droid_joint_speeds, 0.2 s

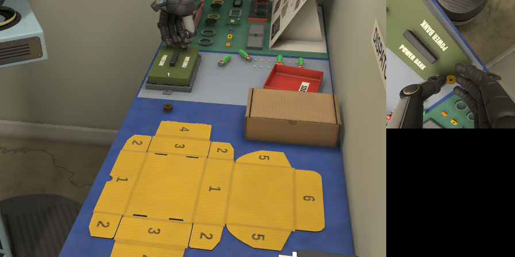R joints 9 39 22 119 -30 27 -68, 616 81 889, 0 0 -100, -22 98 0, 20, tips 0 -22 176, 30 17 177, 0 22 178, -30 18 177. Torso joints 552. Base. Camera 15 -1348 1610, 34 75 -57, 91 -41 0

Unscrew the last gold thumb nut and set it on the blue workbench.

[0.38, 0.11, 0.47, 0.02, -0.60, 0.14, -1.53, 0.97, 0.000, 0.000, 0.000, 0.000, 0.000, 0.000, 0.000, 0.000, 0.000, 0.000, 0.000, 0.000, 0.000, 0.000, 0.000, 0.00]
